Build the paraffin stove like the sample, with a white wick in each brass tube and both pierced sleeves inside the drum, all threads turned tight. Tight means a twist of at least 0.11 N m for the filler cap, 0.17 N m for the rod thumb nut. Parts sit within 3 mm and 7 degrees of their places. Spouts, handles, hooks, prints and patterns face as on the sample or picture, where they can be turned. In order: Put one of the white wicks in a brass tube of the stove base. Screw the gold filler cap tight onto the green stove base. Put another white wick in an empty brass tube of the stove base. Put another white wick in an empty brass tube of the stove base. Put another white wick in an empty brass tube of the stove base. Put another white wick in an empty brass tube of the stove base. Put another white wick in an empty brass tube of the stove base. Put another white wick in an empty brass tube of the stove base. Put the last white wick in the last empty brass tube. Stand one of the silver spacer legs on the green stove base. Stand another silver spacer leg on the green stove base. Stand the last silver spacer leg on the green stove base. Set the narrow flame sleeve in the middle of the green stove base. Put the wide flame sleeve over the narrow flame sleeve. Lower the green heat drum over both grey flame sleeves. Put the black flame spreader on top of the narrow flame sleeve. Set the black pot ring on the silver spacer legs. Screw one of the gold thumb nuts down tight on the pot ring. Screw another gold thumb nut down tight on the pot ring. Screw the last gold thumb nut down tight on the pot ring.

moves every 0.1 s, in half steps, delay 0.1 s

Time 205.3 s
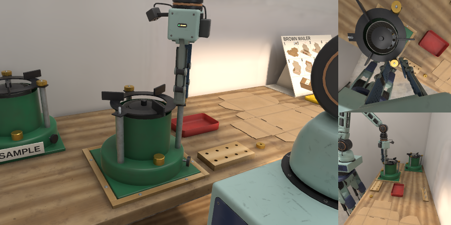C523 R512550399501600500511500599035e552430340

R500500500501392502500
R500500500501390502500
R500500500500390500500
R500500500500392500500
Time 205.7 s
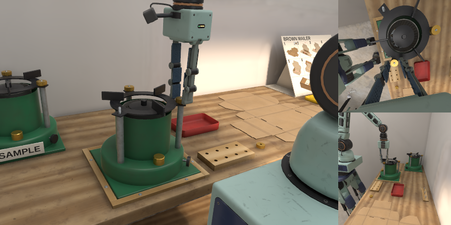C523 R512550399500600501435500576035e553430340

R500500500500390500500
R502500499500390500500
R500500500500394500476
R500500500500412500500
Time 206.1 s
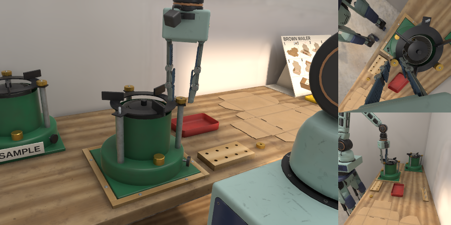C523 R512550399500600500400500504034e553430340

R500500500500436500500
R500500500500466500500
hold
hold
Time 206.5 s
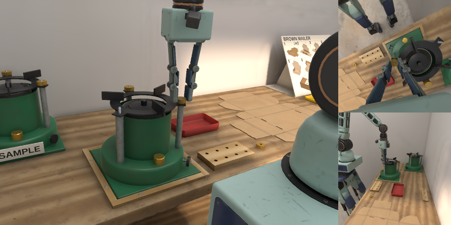C523 R512550399500600500406500465024e554430340

R500500500500524500500
R500500500500550500500
R500500500500578500500
R500500500500598500500
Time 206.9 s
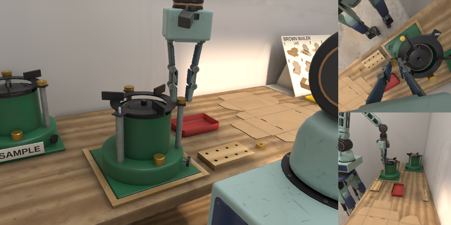C523 R512550399500600500401500490023e553430340

R500500500500608500500
R500500500500610500500
R500500500500610500500
R500500500500610500500
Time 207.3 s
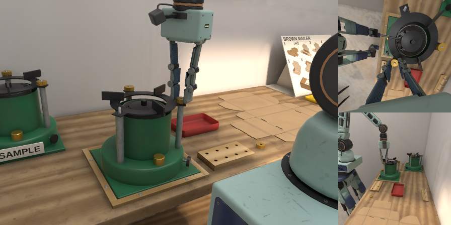C523 R512550399500600500424500565023e553430340

R500500500500610500500
R498500501499610498500
R498500501499610498500
R498500501500608500500
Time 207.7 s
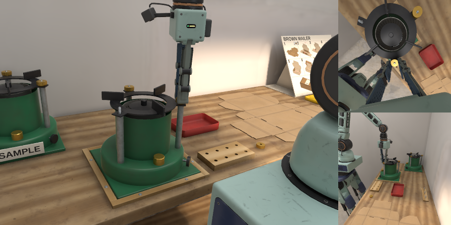C523 R512550399501600500496500600023e552430340

R498500501501610502500
R498500501500610500500
R498500501500612500500
R500500503500608500500
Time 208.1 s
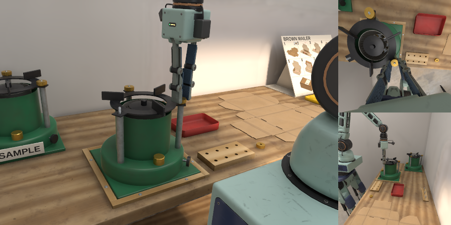C523 R512551399500600499571500570023e552430340

R500500503502610499500
R500500503502610499500
R500500503500610500500
R500500503500610500500
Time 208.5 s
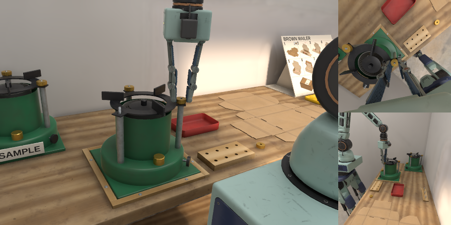C523 R512551399500600499600500496023e551430340

R500500503502610499500
R500500503502610499500
R501500502502610499500
R501500502500610500500
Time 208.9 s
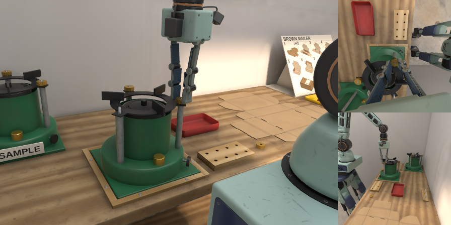C523 R512551399500600499564500423023e551430339

R501500502500610500500
R501500502502610499500
R501500502502610499500
R501500502500604500500
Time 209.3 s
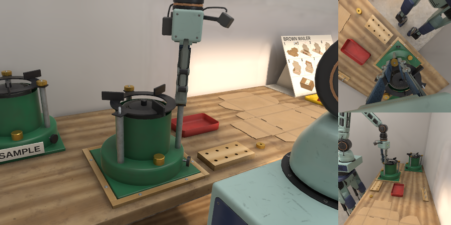C523 R512551399500600500487500401023e551430339

R501500502500586500500
R501500502500560500511
R501500502500512500500
R500500500500466500500
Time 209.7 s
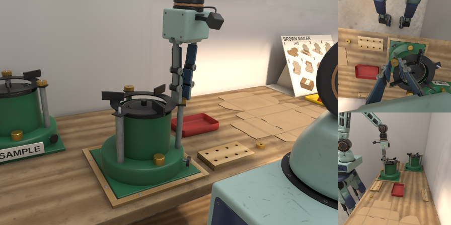C523 R512551399499600500437500422029e550430338

R499500498500428500500
R499500498500404500500
R500500500500396500500
R500500500500396500500
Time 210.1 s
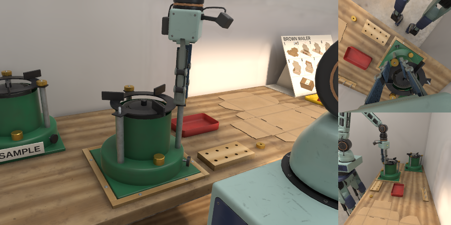C523 R512551399499600500489500401035e551430339

R500500500500394500500
R500500500500394500500
R500502500500396500500
R500502500500394500500
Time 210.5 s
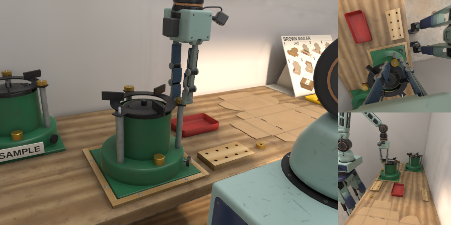C523 R512551399500600500564500423035e551430339

R500500500500394500500
R500500500500394500500
R500500500500396500500
R500500500498396501500
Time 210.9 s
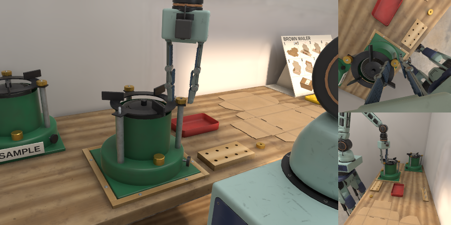C523 R512551399500600500600500492035e551430340

R502500499498396501500
R500500500500394500500
R500500500500394500500
R500500500500394500500
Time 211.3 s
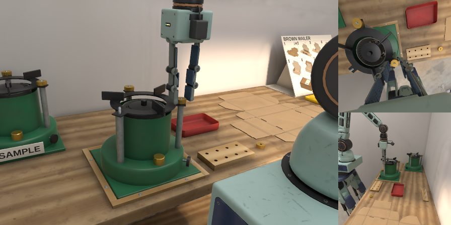C523 R512551399500600500576500565035e552430340

R501500502500394500500
R500500500500394500500
R500500500500394500500
R500500500500394500500
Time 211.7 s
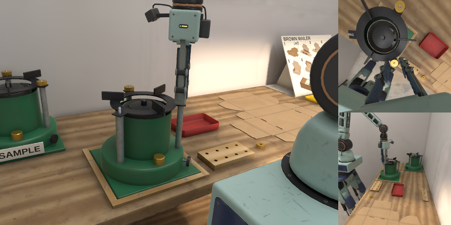C523 R512551399501600500507500600035e552430340

R500500500500394500500
R500500500500398500476
R500500500500416500500
R500500500498442501500
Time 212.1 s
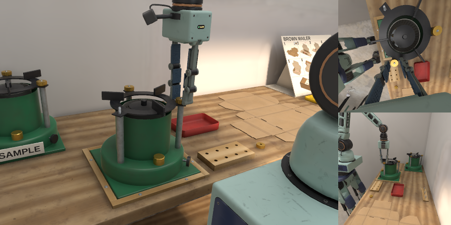C523 R512551399501600500435500576032e553430341

R500500500498468501500
hold
hold
hold
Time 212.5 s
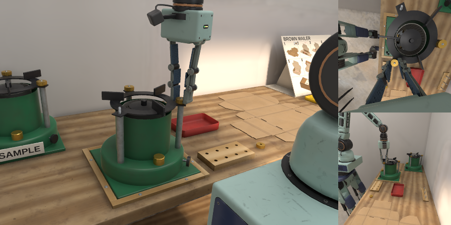C523 R512551399500600500421500561024e553430341

hold
R500500500500522500500
R500500500502548499500
R500500500502576499500
R500500500500596500500
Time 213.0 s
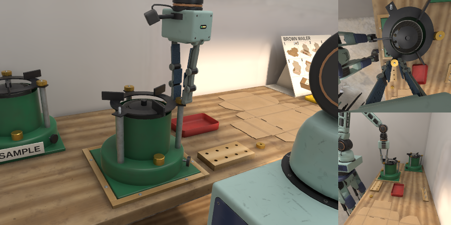C523 R512551399501600500438500579024e553430341

R498500501500604500500
R498500501500606500500
R498500501500608500500
R498500501500608500500
